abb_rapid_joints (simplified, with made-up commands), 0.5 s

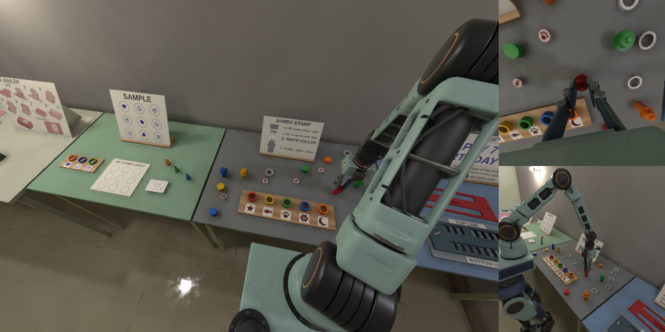R joints 20 43 -3 111 5 25 -27, 450 -176 80, 1 0 -100, 1 -100 0, 25. Torso joints 406. Base. Camera -8 149 772, 57 11 -81, 19 -98 0
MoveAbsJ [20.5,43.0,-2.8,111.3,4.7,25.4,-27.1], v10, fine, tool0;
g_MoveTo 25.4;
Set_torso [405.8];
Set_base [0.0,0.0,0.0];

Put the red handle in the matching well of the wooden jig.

MoveAbsJ [7.0,34.4,-3.9,123.1,5.8,22.3,-16.0], v300, fine, tool0;
g_MoveTo 0.0;
Set_base [-0.1,0.0,0.0];
